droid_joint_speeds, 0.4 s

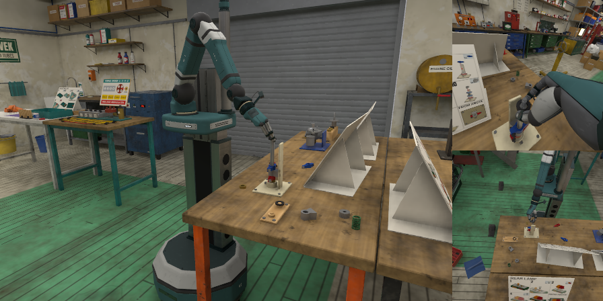R joints -78 22 127 -17 46, 142 533 213, -36 39 -85, 74 68 0, 15, tips 15 26 124, 15 66 125, 6 45 62. Torso joints 686. Base. Camera 1169 1055 471, -78 -57 -26, -58 81 -2

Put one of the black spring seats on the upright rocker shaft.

[0.00, 0.34, -0.01, -0.32, 0.00, 1.00, 0.000, 0.000, 0.000, 0.000, 0.000, 0.000, 0.000, 0.000, 0.000, 0.000, 0.000, 0.000, 0.000]
